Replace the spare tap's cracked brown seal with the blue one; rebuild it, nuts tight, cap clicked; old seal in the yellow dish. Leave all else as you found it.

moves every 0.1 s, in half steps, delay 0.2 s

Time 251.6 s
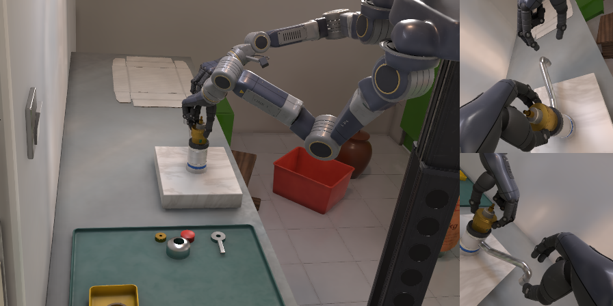C528 R500674661471594482420466450046t515516624i524577626m506578626r490540567l478540559e602622720 L499681618499600499549500413042t516482624i524424625m506425625r490459557l478459552e580661583

L500498496502594499500r500499499
L502498495502568499500t500485497i499508499m500508498
L502498495500536500500t500495500i500503500m500503500
L502498495500508500500t500501500i500499500m500499500r500501501
L503498497500476500500t500502500i500498500m500498500e517510510
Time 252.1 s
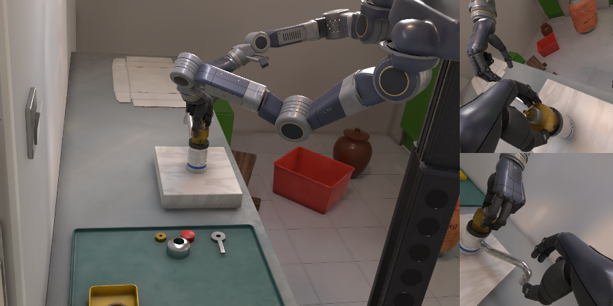C528 R500674661471594482420466450046t515516624i524577626m506578626r490540567l478540559e602622720 L499681618500600500467500406042t515482624i524424625m506425625r490458556l478458551e559649580

L503500497500448500500t500503500i500497500m500497500
L504500498500418500500t500503500i500497500m500497500
L504500498500396500500t500503500i500499500
L504498498500386500500r500500502l500501501e590546513
L504498498500384500500r500501504l500501504
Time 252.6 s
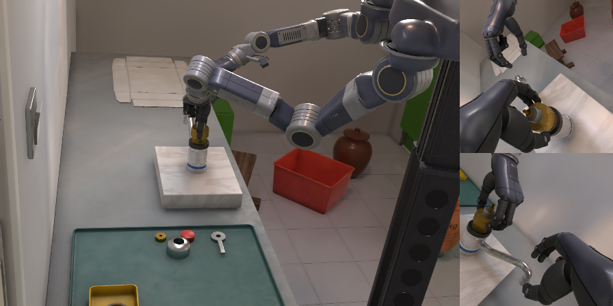C528 R500674660471594482420466450046t515516624i524577626m506578626r490540567l478540559e602622720 L499681617500600500512500401050t514486624i524420625m506420626r490459557l478458551e567654582

L502500499500386500500i500499500l500501503
L500500500498388501500r500500506l501502503
L500498500498388501500r500500504l501502503
L502498499500388500500r500499503e527480541
L503500501500386500500r500500502l500500502
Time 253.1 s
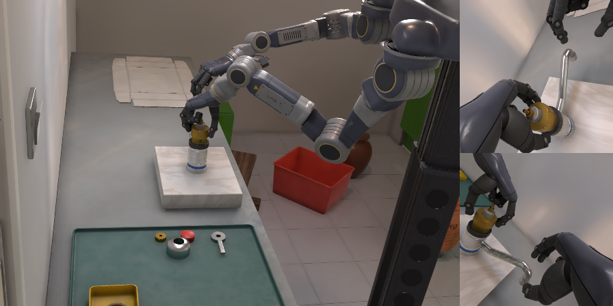C528 R500674661471594482420466450046t515516624i524577626m506578626r490540567l478540559e602622720 L499681617500600500593500462052t514487624i524420625m506420626r490460563l479461556e587663584

L503500501497384499500
L503498501497382499500l500500501
L500496500498384501500t501497500i500503500m500503499l500500502
L499496498498402501500t501490500i500510500m500506499
L500496496498428501500t500495500i500505500
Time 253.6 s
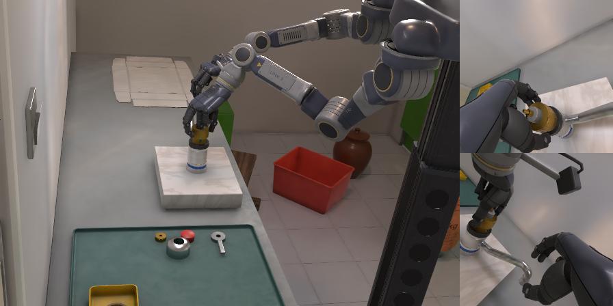C528 R500674661471594482420466450046t515516624i524577626m506578626r490540567l478540559e602622720 L499681618500600501577499564052t514487624i524420625m506420626r490460566l479461558e588654597

L503496497498458501500t500501500i499500500m500501500
L503496497500484500500t501494499i499502499m500502499l500499499
Lt502485498i499507499m500505499r500500497l501500497
Lt502478496i499510499m500509498l501499497
L503498497500502500500r500500497
